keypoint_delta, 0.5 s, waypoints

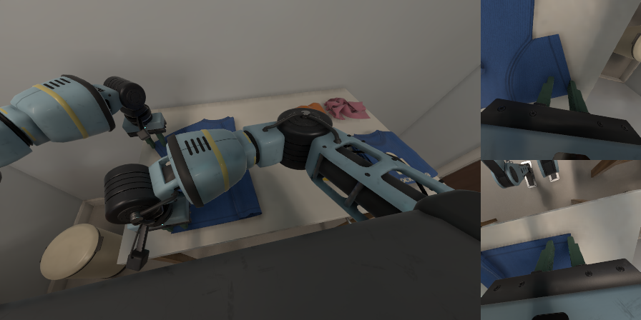R -165 441 106, 1 100 1, -98 1 -20, 27. L -304 446 394, -1 100 4, -98 -1 -21, 28. Base. Head -11 54. Camera 1281, 0 81 58, 100 0 0

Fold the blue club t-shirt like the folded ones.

R499507499 L499504500497501499506500501 B500500500
